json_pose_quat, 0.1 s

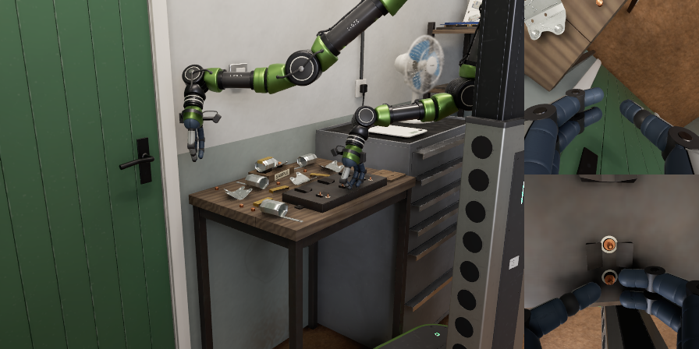R 294 200 33, 7 -9 -99, 28 -95 10, 16, tips 0 -19 129, 12 15 131, -12 14 131. L 494 679 183, 0 0 -100, -77 64 0, 17, tips 0 17 146, 12 -17 147, -12 -17 147. Base. Camera -891 1354 558, 80 -53 -28, -56 -83 -2
{"right": {"position": [0.294, 0.200, 0.033], "rotation": [0.048, 0.988, 0.145, 0.027], "gripper": 0.016, "thumb": [0.000, -0.019, 0.129], "index": [0.012, 0.015, 0.131], "middle": [-0.012, 0.014, 0.131]}, "left": {"position": [0.494, 0.679, 0.183], "rotation": [0.002, 0.422, -0.907, 0.001], "gripper": 0.017, "thumb": [0.000, 0.017, 0.146], "index": [0.012, -0.017, 0.147], "middle": [-0.012, -0.017, 0.147]}, "base": [0.000, 0.000, 0.000]}

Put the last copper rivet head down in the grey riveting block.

{"right": {"position": [0.294, 0.200, 0.041], "rotation": [0.049, 0.987, 0.149, 0.031], "gripper": 0.018, "thumb": [0.000, -0.020, 0.130], "index": [0.012, 0.015, 0.130], "middle": [-0.012, 0.015, 0.131]}, "left": {"thumb": [0.000, 0.018, 0.145], "index": [0.012, -0.017, 0.146], "middle": [-0.012, -0.017, 0.146]}}
